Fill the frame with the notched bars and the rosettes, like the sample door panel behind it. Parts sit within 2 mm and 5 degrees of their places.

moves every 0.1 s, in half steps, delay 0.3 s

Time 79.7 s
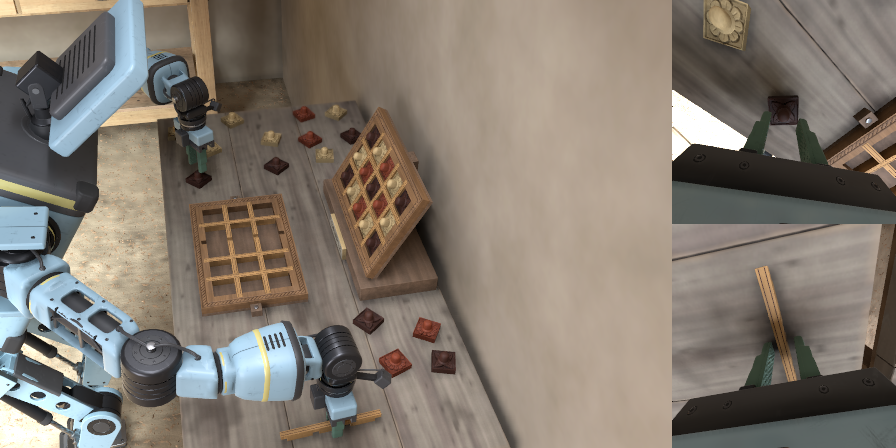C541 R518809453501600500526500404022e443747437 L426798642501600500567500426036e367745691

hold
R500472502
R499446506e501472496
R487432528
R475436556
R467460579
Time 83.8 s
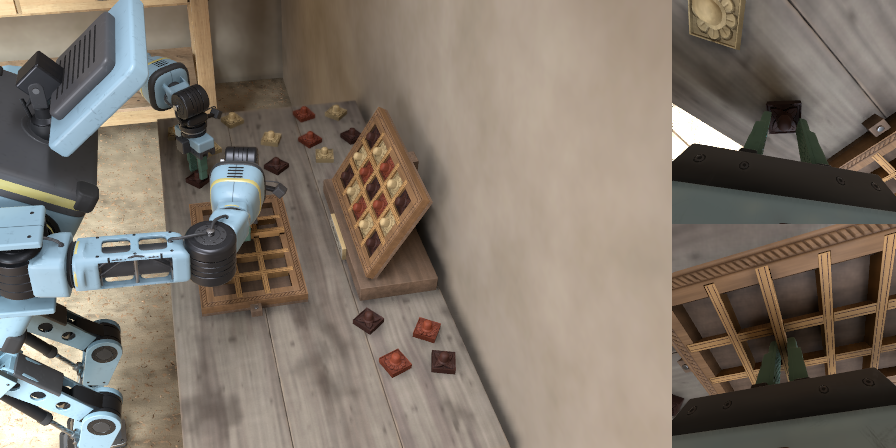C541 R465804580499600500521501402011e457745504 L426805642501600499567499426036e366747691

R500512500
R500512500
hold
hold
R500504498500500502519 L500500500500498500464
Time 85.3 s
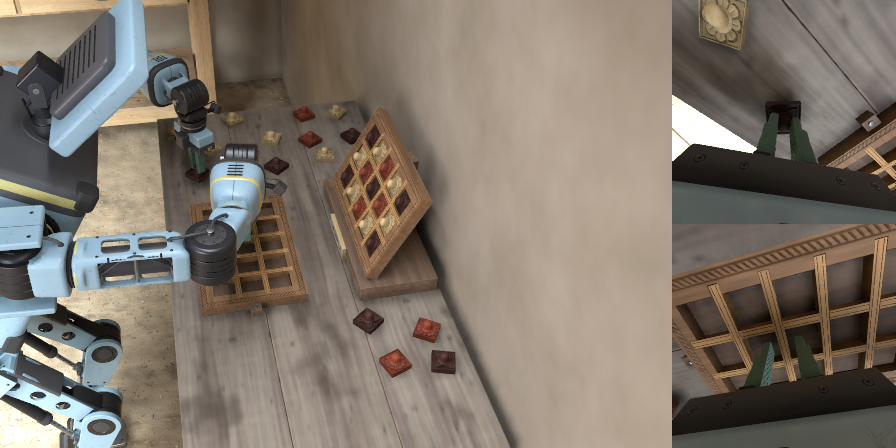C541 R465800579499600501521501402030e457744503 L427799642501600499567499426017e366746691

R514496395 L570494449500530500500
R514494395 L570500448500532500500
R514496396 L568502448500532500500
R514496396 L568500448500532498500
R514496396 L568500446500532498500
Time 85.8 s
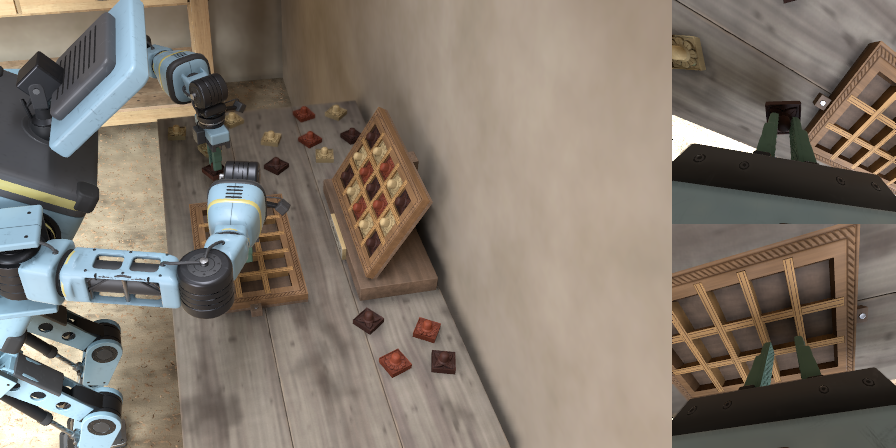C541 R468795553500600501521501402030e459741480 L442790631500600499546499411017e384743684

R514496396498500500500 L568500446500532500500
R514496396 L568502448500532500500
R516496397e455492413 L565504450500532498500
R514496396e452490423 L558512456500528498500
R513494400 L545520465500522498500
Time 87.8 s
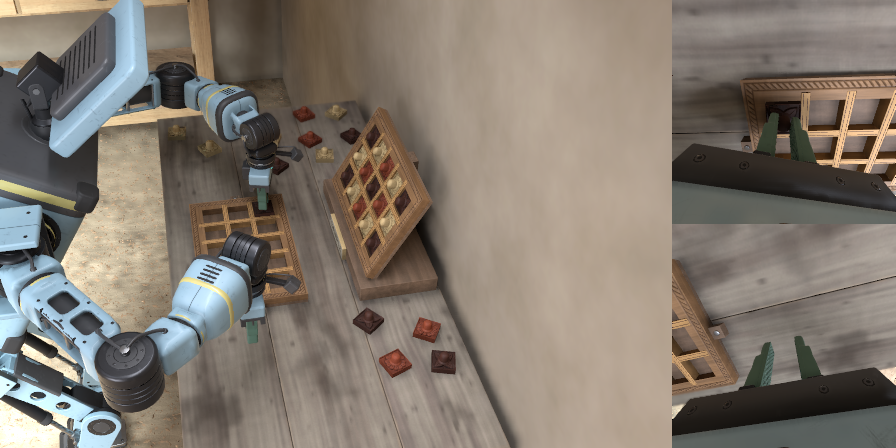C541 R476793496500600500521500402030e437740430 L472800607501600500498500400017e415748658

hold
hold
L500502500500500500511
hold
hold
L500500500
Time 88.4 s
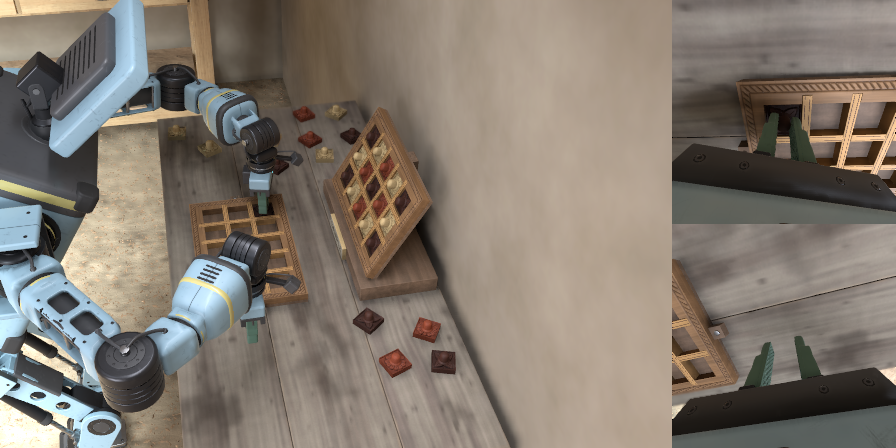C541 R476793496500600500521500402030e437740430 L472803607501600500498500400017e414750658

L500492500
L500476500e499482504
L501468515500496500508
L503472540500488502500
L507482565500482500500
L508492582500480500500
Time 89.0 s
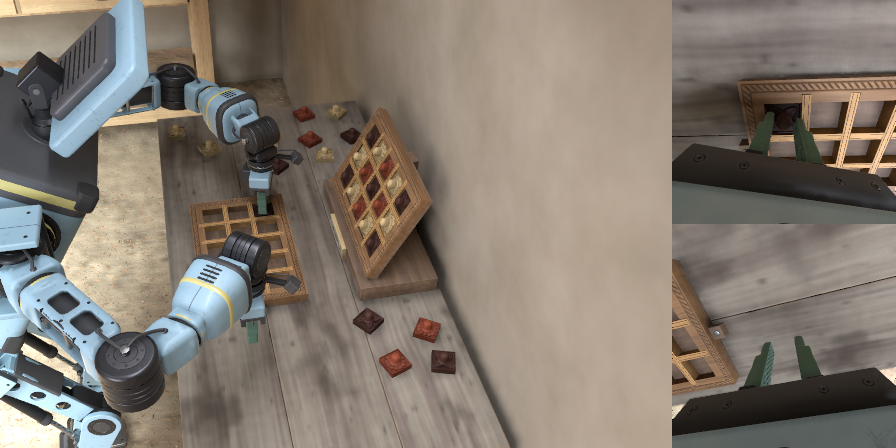C541 R476793496500600500521500402030e437740430 L472801607501600500497500400028e415749658

L508498590500478500500
L509500593500478500500
L509500593500478500500
L507500592500478500500
L508502590500476500500
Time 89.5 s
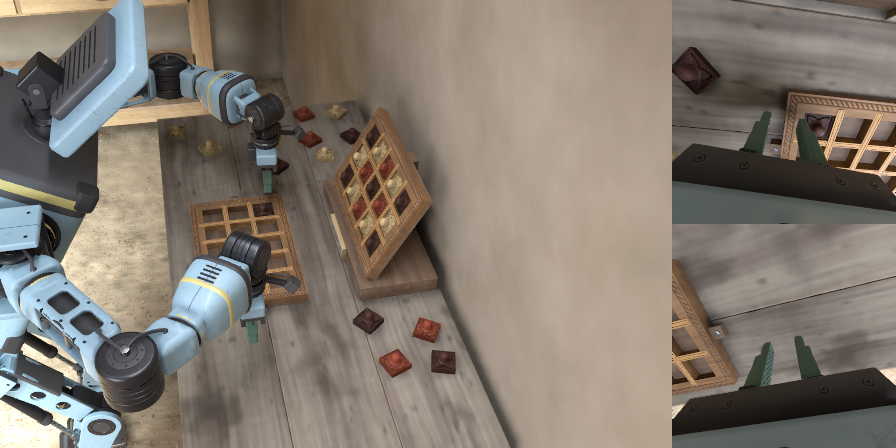C541 R476793496500600500521500402030e437740430 L474797625501600500514500401036e409746666

L508502590500476500500
L508506580500480500500
L507510559500486500500
L504508536502492500500
L503504515502496499500
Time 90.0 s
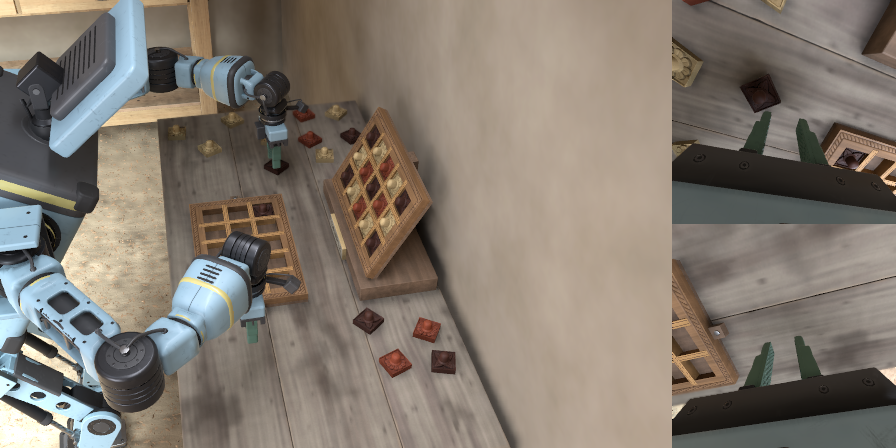C541 R476793496500600500521500402030e437740430 L476797650500600499535499406036e402746672

hold
L500500498500500500500
hold
hold
L498512500
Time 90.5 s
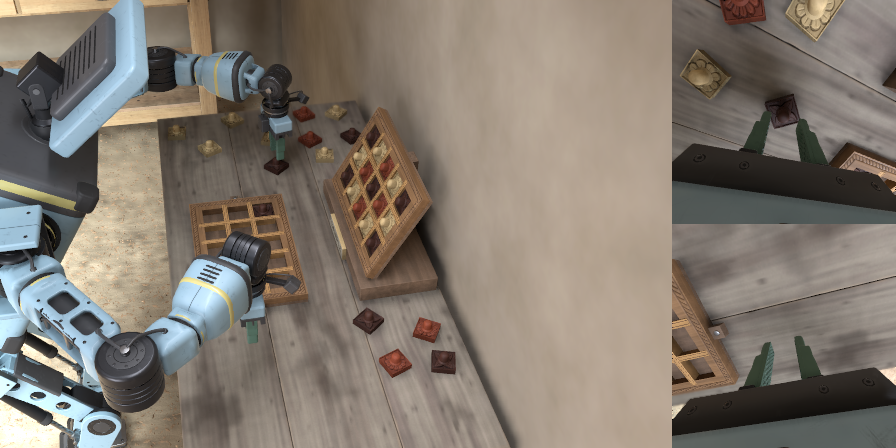C541 R476793496500600500521500402030e437740430 L477799659501600500542499409036e401746673

L496524499
L498530501
L500528500
L500518500
hold
hold
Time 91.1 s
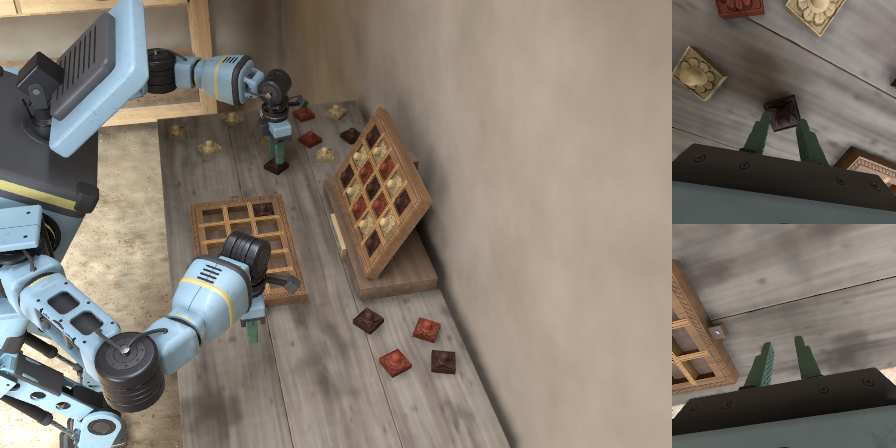C541 R476793496500600500521500402030e437740430 L476803659501600500542500409036e400748673

L500500500500500500464
hold
hold
hold
hold
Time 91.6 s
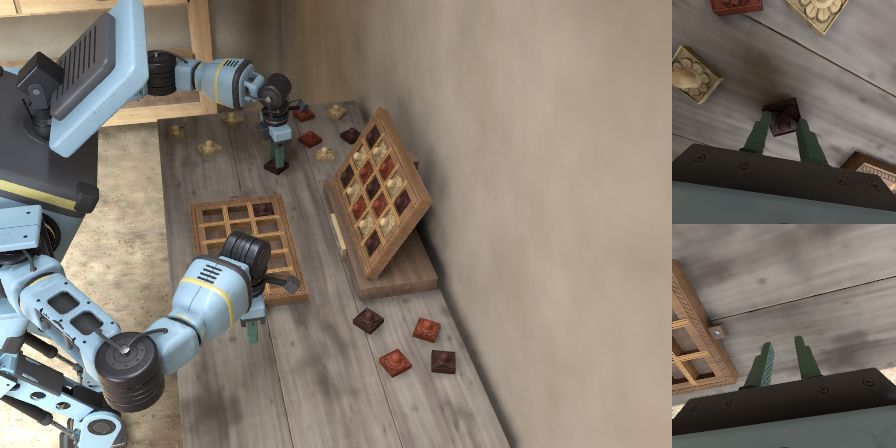C541 R476793496500600500521500402030e437740430 L476805659501600500542500409030e400749673

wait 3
L499476498
L497452495500502500500
L488434481500508500500
L476432462500516500500
L465454438500524500500e487476511
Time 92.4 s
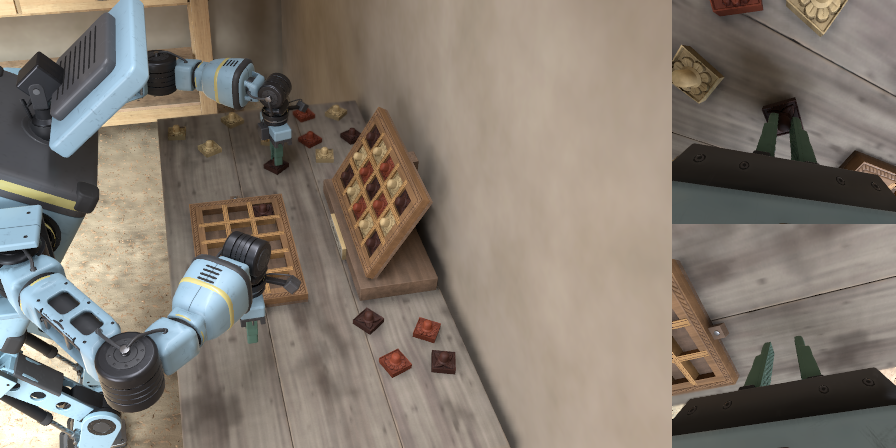C541 R476793496500600500521500402030e437740430 L476803659501600500542500409018e400748673

L455484422500528502500
L450498414500528502500
L448500414498528501500
L448500414498530501500
L450500414500530500500
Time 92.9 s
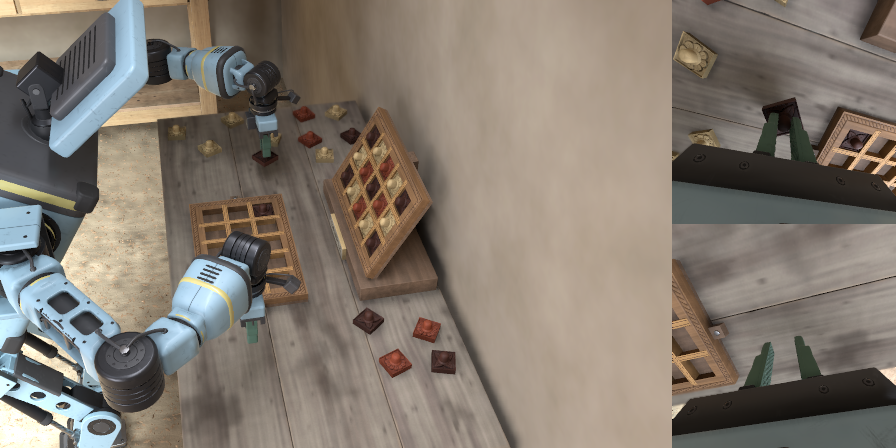C541 R476793496500600500521500402030e437740430 L469790646501600500526500403018e398743676

L451500412500528500500
L450500414500528502500
L450502414500530502500
L452504417498530500500
L456512426498526500500e523502479
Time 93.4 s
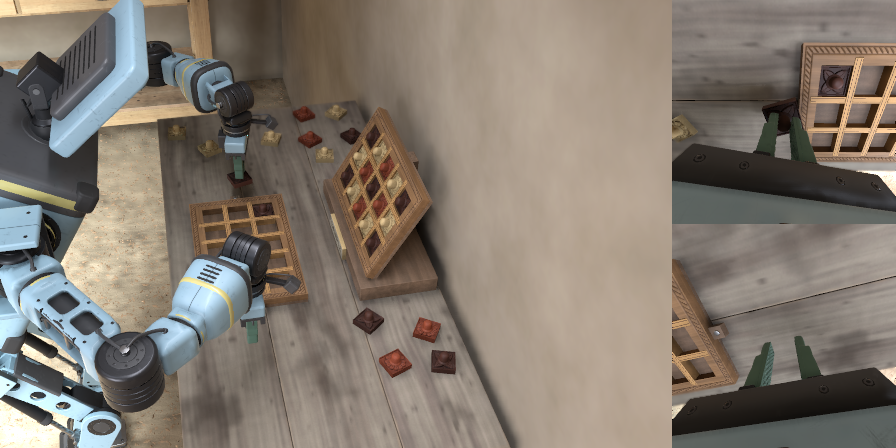C541 R476793496500600500521500402030e437740430 L455790622501600500498500400018e399744675

L465520440500522502500
L481526467500512502500
L494528490
L500516500
hold
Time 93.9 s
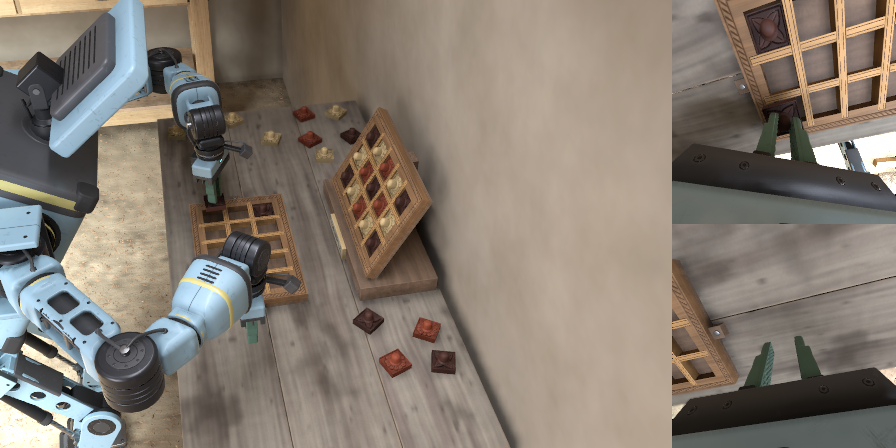C541 R476793496500600500521500402030e437740430 L443792601501600500473500404018e406745668

L502500500
hold
hold
L500504500
L502510499
L502512499
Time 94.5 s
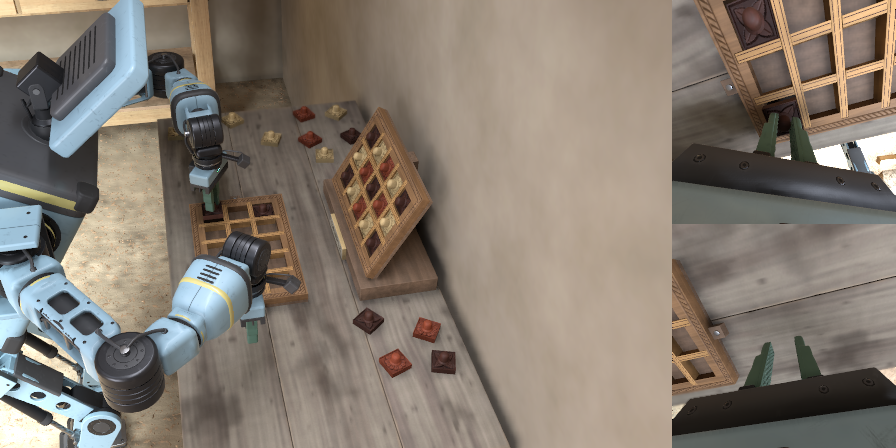C541 R476793496500600500521500402030e437740430 L442796600500600499472500404018e407747668

L500514500
L500516500
L500518500
L500518500
L500518500
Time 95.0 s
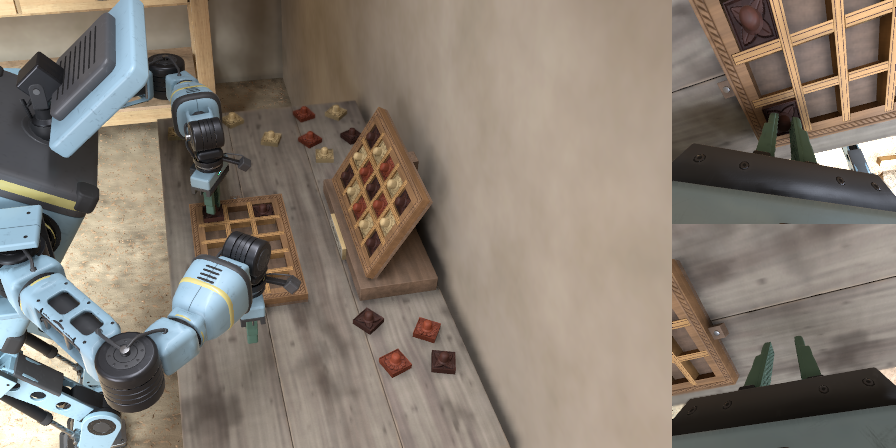C541 R476793496500600500521500402030e437740430 L442799599500600499472499404018e407749668

hold
L498504500
hold
hold
L500502500500500500511
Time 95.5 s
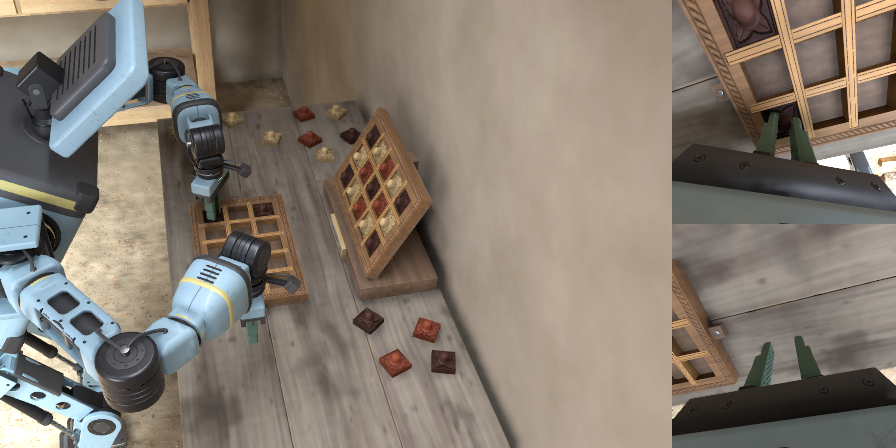C541 R476793496500600500521500402030e437740430 L442803600500600500472500404018e406751667

hold
hold
hold
L500490500
L500476500
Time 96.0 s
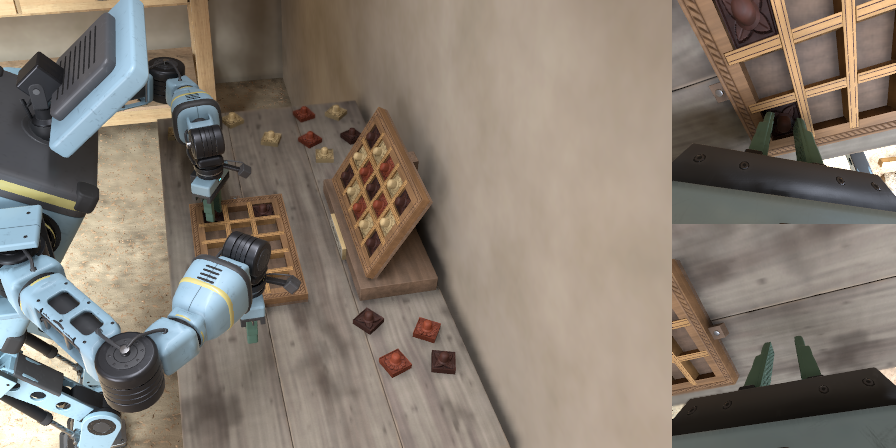C541 R476793496500600500521500402030e437740430 L442803600500600500472500404029e406751667

L496468516500494500507
L492472543500484500500
L487482571500474500500
L486492587500468500500
L484498595500466500500
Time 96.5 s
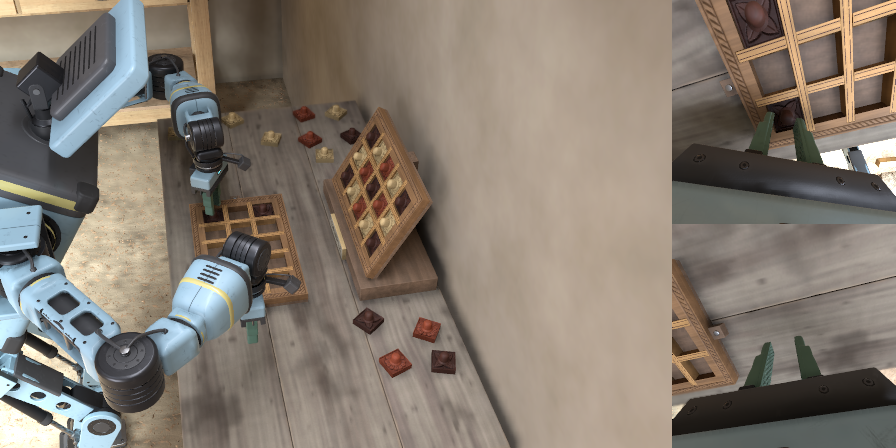C541 R476793495500600500521500402030e437740430 L442798602500600499475500403035e406749669

L483500597500466500500e423488550
L483500597500466500500
L483500597500466500500
L483502597500466500500
L486500595502466500500
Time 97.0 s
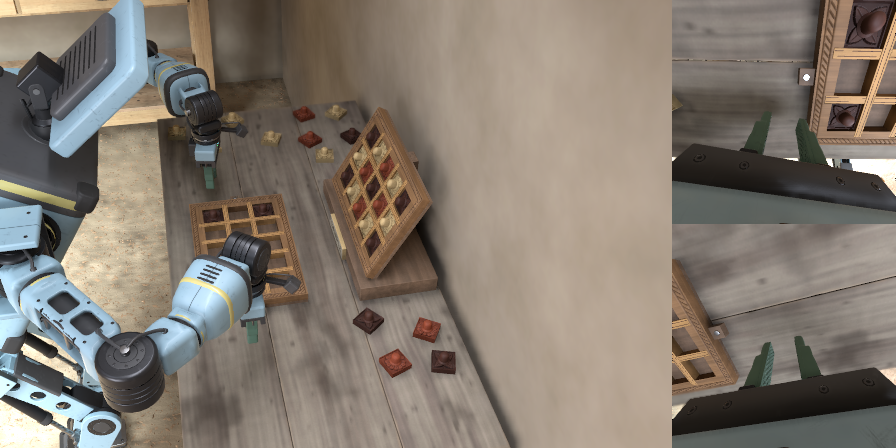C541 R476793496500600500521500402030e437740430 L438796627501600499506499400036e387746682

L484500595502466500500
L483500597500466502500
L483502597500466500500
L485502597502466500500
L486506585502470500500
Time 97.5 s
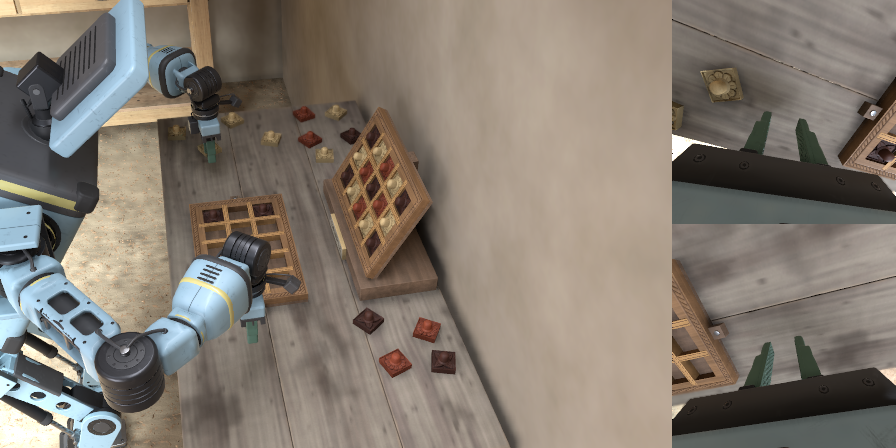C541 R476793496500600500521500402030e437740430 L433797654501600500538499407036e367745691

L489510563500476500500
L493510539500484500500
hold
hold
hold
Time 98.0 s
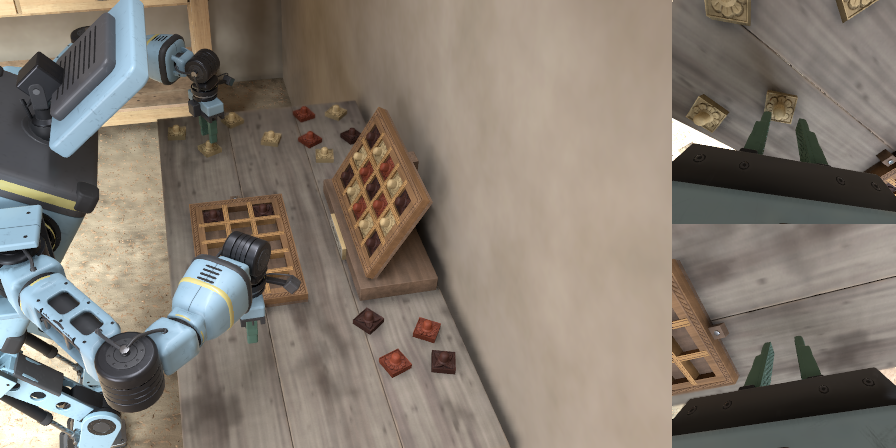C541 R476793496500600500521500402030e437740430 L429798676501600499561499421036e354744693

L500500500
L500502500
L500512500
L500524500
L500530500
L500528500e500500500
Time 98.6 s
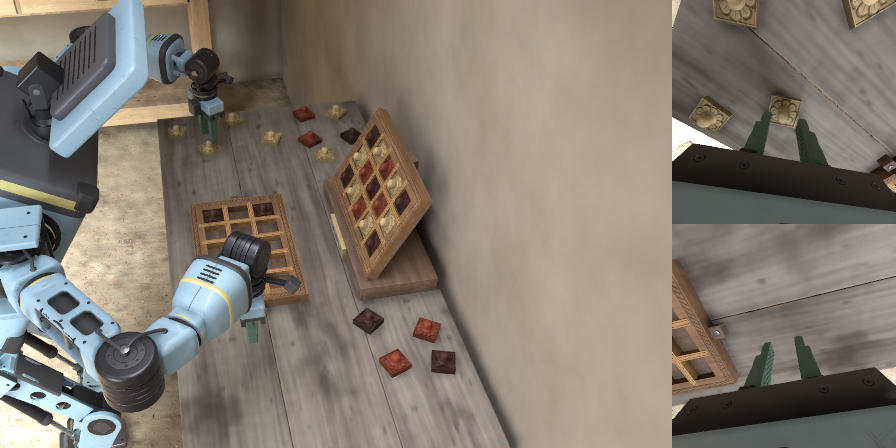C541 R476793496500600500521500402030e437740430 L429799677501600500563499422036e353744693

L500516500e502494500
Le500498500
hold
L500500500500502500464
hold
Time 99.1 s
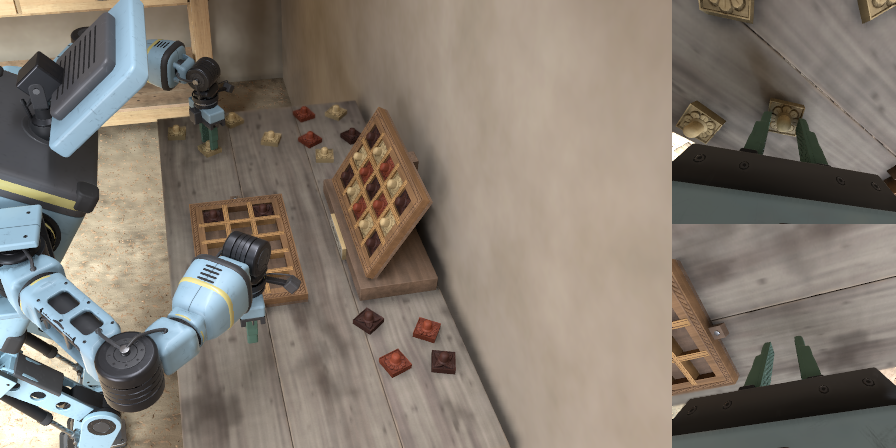C541 R476793496500600500521500402030e437740430 L429805677500600500562500422036e354744693

hold
hold
hold
hold
L500478500
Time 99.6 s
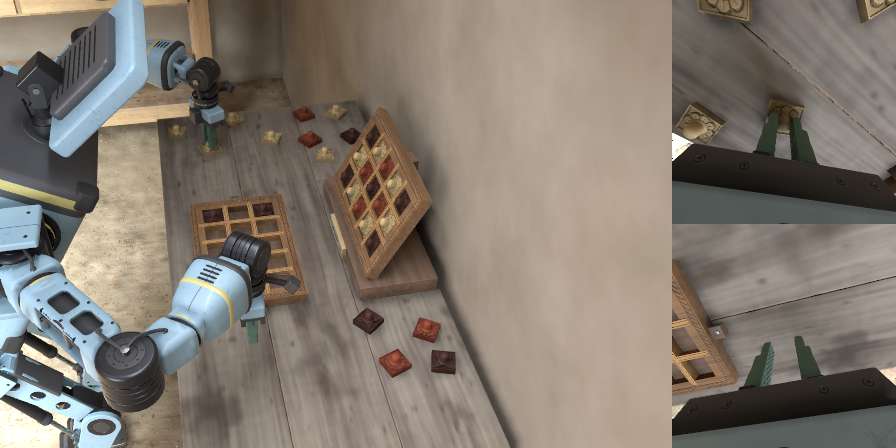C541 R476793496500600500521500402030e437740430 L429805677501600500562500421018e354745693

L501454496
L507436479500504500500
L516432459502508500500
L526454434502510500500
L532482415500514500500
L536496410498516500500e569500485
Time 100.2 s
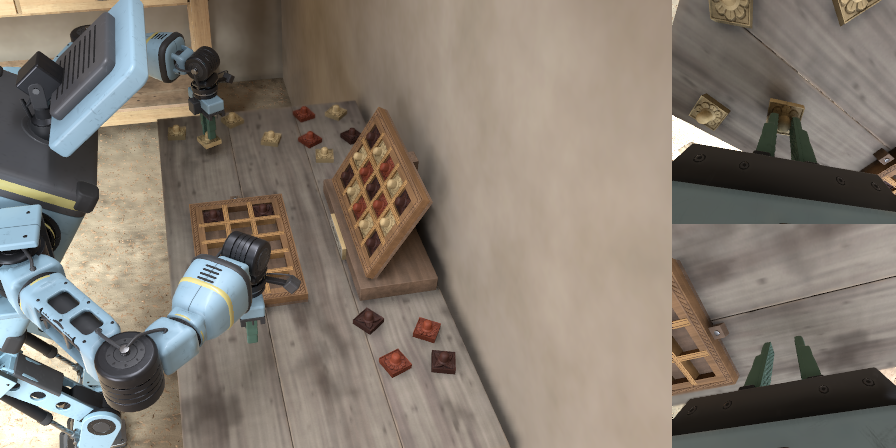C541 R476793496500600500521500402030e437740430 L430794674501600500560499420018e354743693

L536500408498516500500e574498480
L536500408500516500500e575502477
L534500407500516500500e577506471
L534500407500514500500e575504468
L536500410498514500500e574502464
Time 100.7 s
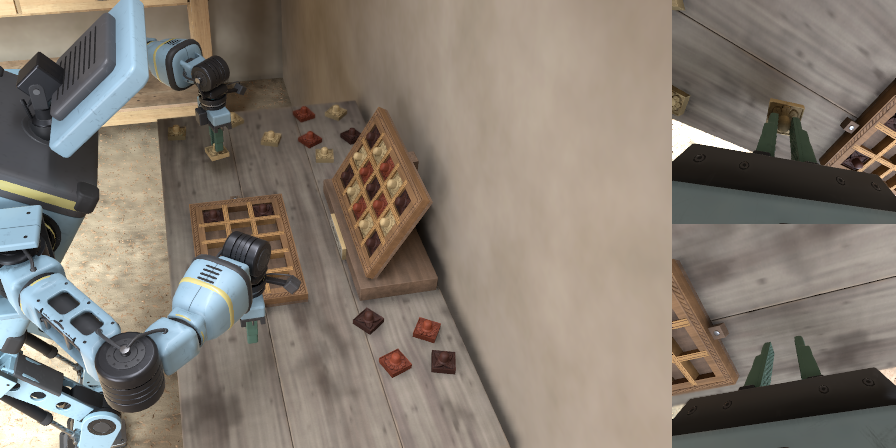C541 R476793496500600500521500402030e437740430 L439790650501600500549500413018e371743690

L536500410498516500500e574502458
L536500408500516500500
L534502407500516500500
L533504411500514500500
L530512423499514498500
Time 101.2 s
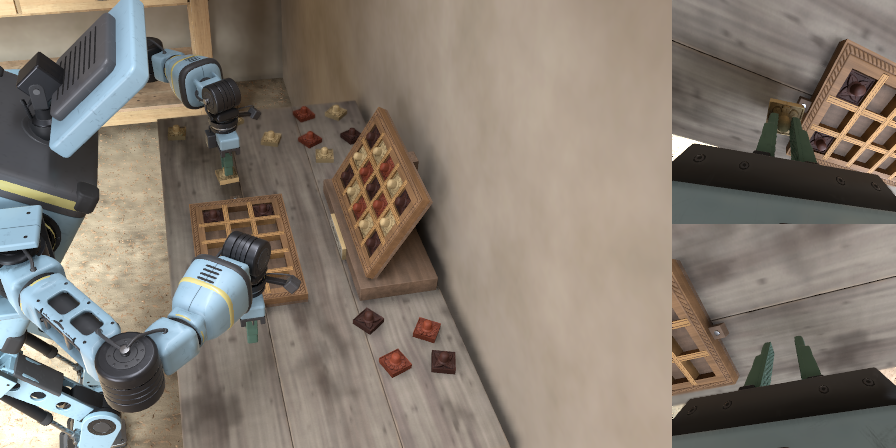C541 R476793496500600500521500402030e437740430 L449790625500600500535500406018e392744680

L525520438499512498500
L513526464
L503526488500502500500
L500518500
hold
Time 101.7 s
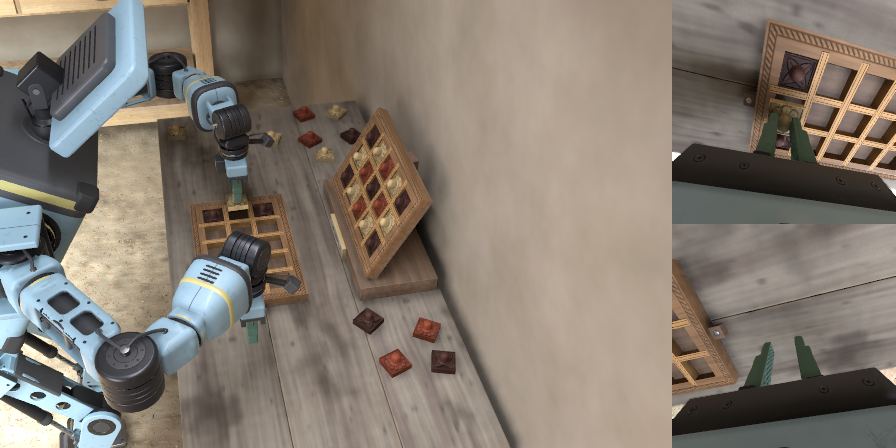C541 R476793496500600500521500402030e437740430 L457793604501600500523499403018e409746665

hold
hold
L500506500
L502512500500502500500
L502514500
L500512500
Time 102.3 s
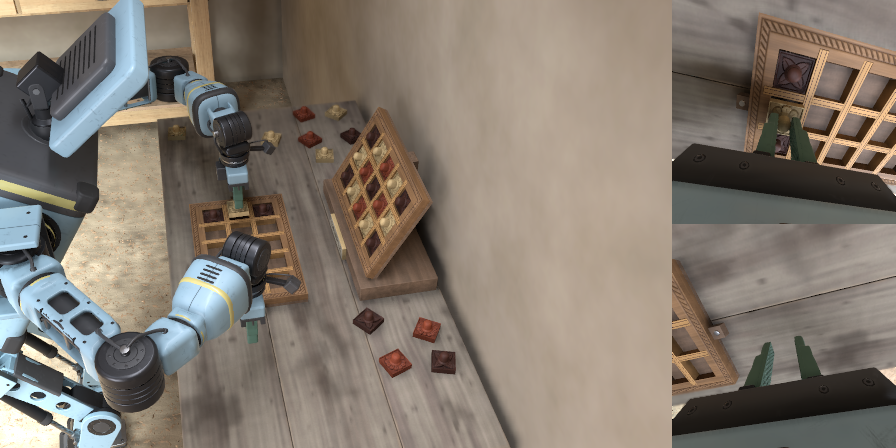C541 R476793496500600500521500402030e437740430 L457797603501600500523500403018e410748664

L500514500
L500518500
L500520500
L500518500
L500510500
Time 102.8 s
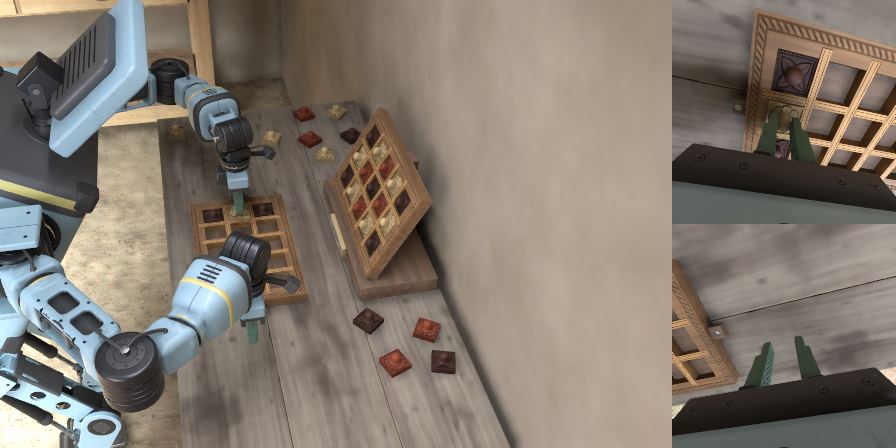C541 R476793496500600500521500402030e437740430 L457801603501600500522500402018e410749664

hold
hold
L500506500500500500511
hold
hold
hold
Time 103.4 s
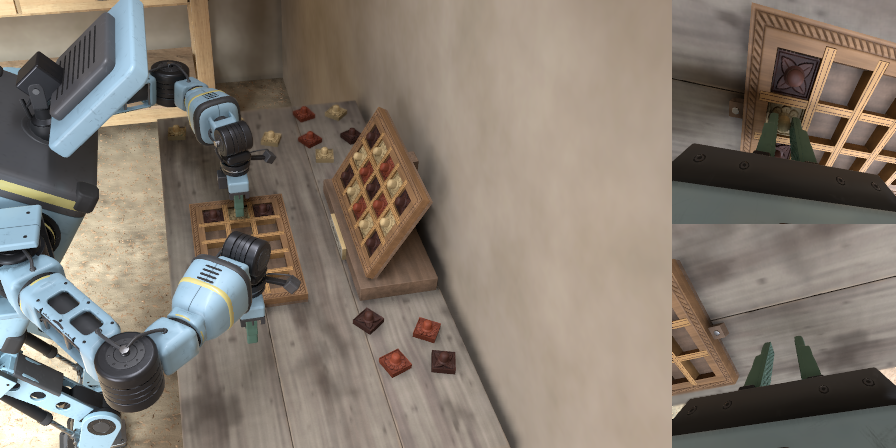C541 R476793496500600500521500402030e437740430 L457803603501600500522500402018e410751664

L500490500
L500472500
L504464519500498500507
L509470551500492500500
L512482581500488500500e467484537
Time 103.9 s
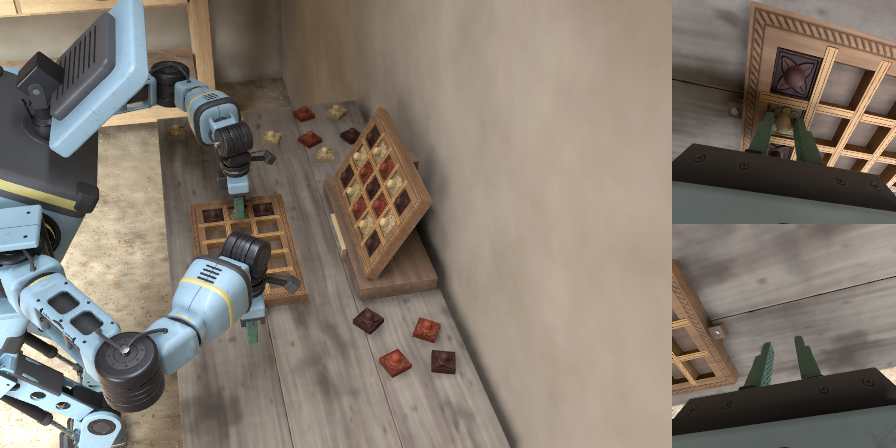C541 R476793496500600500521500402030e437740430 L457803603501600500522500402029e410751664

L514494598500486500500e457486543
L516500606500486500500
L518500609500486500500
L516500608500486500500
L516500606500486500500
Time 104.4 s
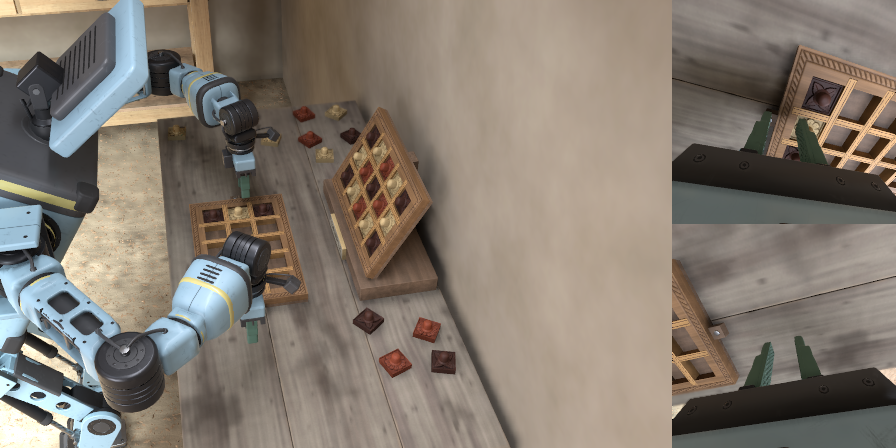C541 R476793496500600500521500402030e437740430 L460797619501600500530499404036e403747671

L518500607500486500500
L518500607502486500500
L516500608502486500500
L516500606500486500500
L518500607500486500500
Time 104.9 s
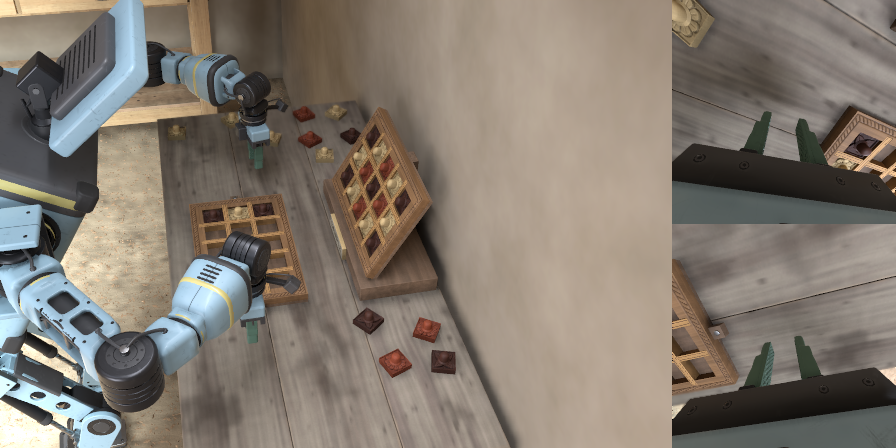C541 R476793496500600500521500402030e437740430 L464797649501600499542499409036e393746679

L518502607502486499500
L515504596502486499500
L511510575502490500500
L509510547502494500500
L506506520
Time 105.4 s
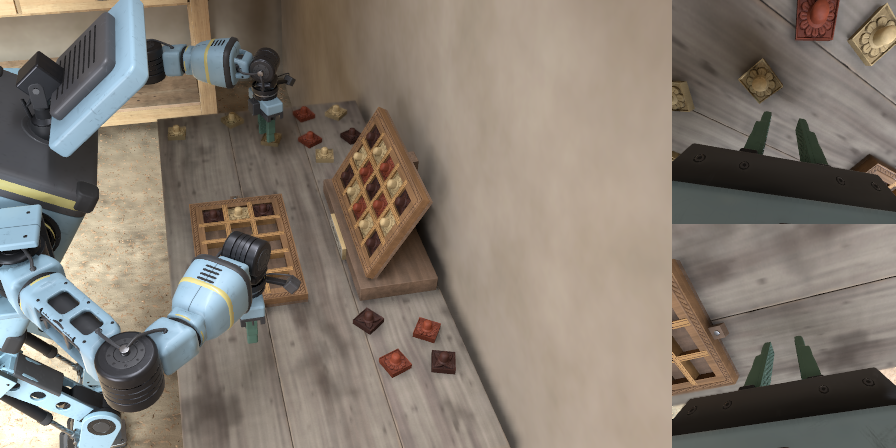C541 R476793496500600500521500402030e437740430 L469797679500600499554499416036e392745680

hold
hold
hold
hold
L500512500
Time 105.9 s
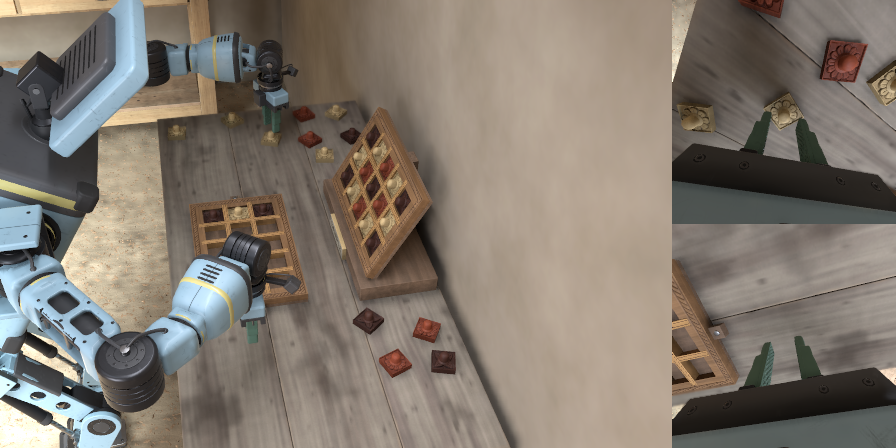C541 R476793496500600500521500402030e437740430 L470799691500600500559500419036e394746678

L498524500499500498500
L499530498
L500526500
L500516500
hold
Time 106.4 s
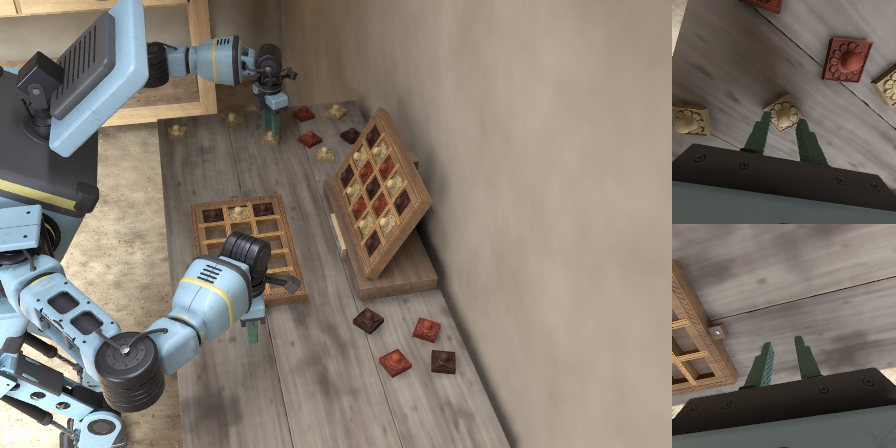C541 R476793496500600500521500402030e437740430 L470802690501600500559499419036e394747678

hold
L500500500500498500465
hold
hold
hold
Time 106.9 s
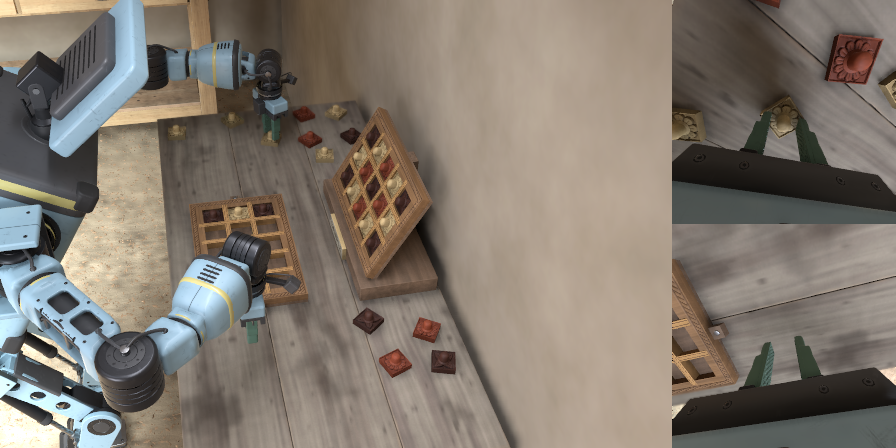C541 R476793496500600500521500402030e437740430 L470805690501600500559499419035e393748678

hold
hold
L500474500
L501446494
L502432472500496500500e503466503
L503434445500494502500
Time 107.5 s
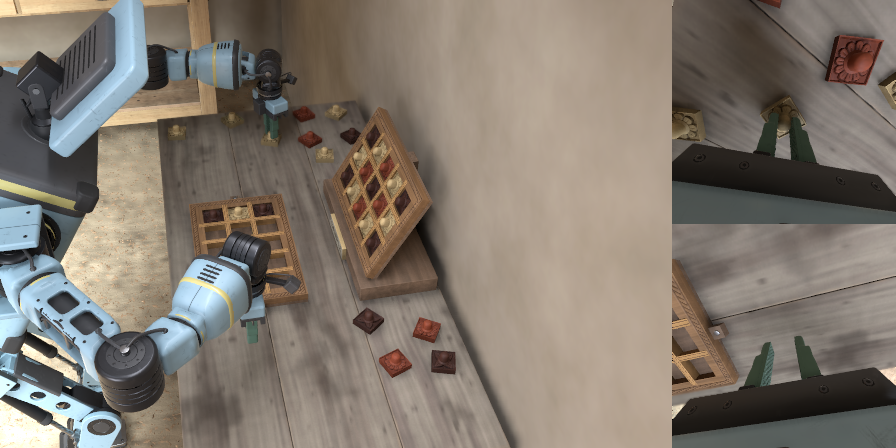C541 R476793496500600500521500402030e437740430 L470805690501600500559499419017e393748678

L503458418500490502500
L505486400500488500500
L504500394500488500500
L505500392500488500500
L505500392498488500500
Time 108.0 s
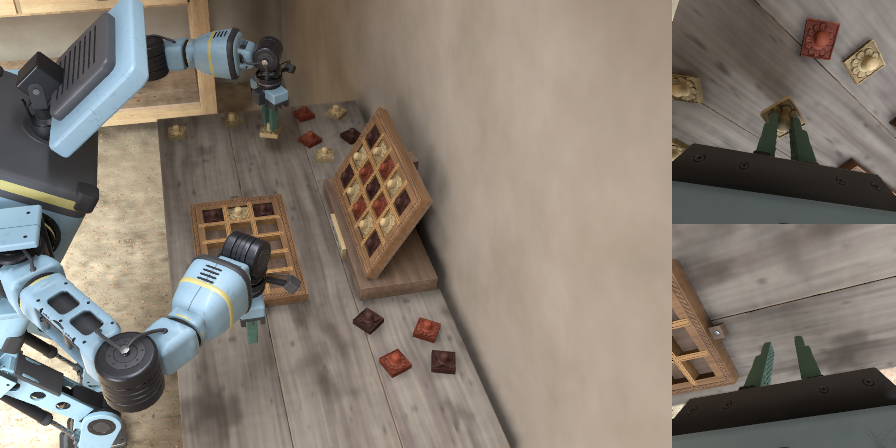C541 R476793496500600500521500402030e437740430 L471790676501600500564499423017e394742679

L507502393498488500500
L507502393500490502500
L507500393500490502500e539496466
L504498394500488500500
L504498394500488500500
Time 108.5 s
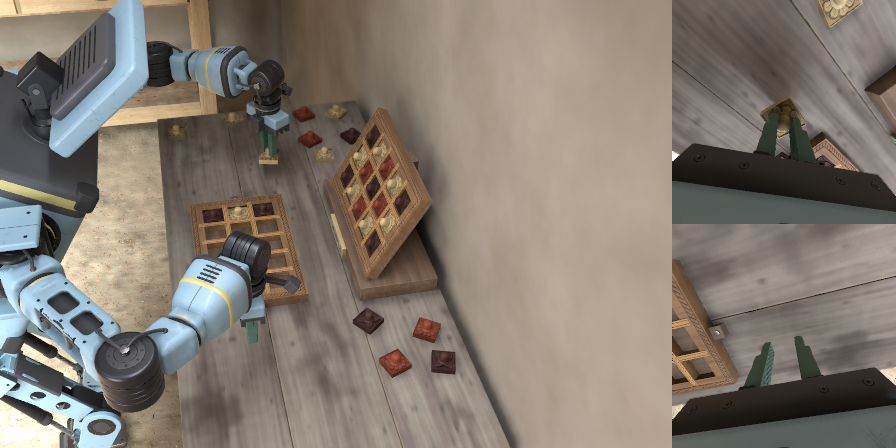C541 R476793496500600500521500402030e437740430 L472790646501600500572499431017e400743674

L505500392498488500500
L507502393498488500500
L506502395500488500500
L506502397500488500500
L505510409500490500500
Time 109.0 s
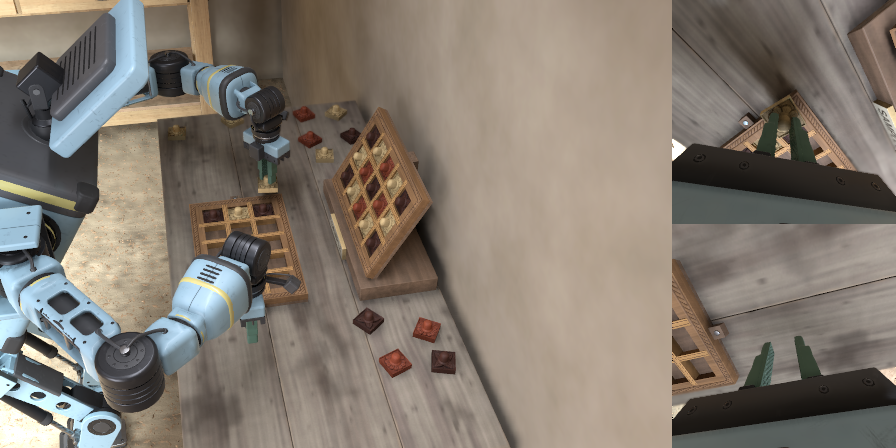C541 R476793496500600500521500402030e437740430 L474790617500600500579499439017e411743663

L503522427498492500500
L501528459499494498500
L501526488
L500516500500500500500
hold
